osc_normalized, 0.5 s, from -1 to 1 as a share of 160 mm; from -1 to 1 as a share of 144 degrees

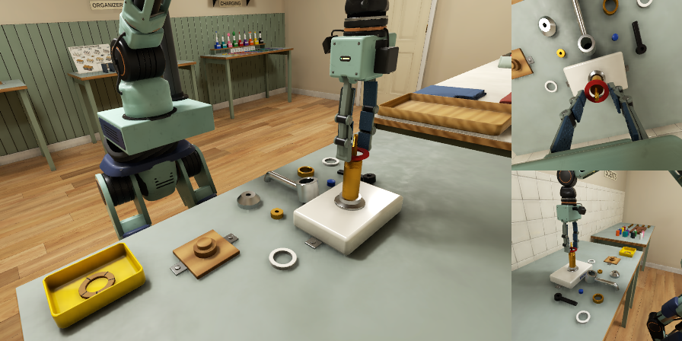R 588 154 166, 1 0 -100, 0 100 0, 53. Base. Camera 862 -307 374, -70 57 -44, 65 75 -6

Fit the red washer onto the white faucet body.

[0.000, -0.001, -0.300, 0.000, 0.000, 0.000, 0.32, 0.000, 0.000, 0.000]
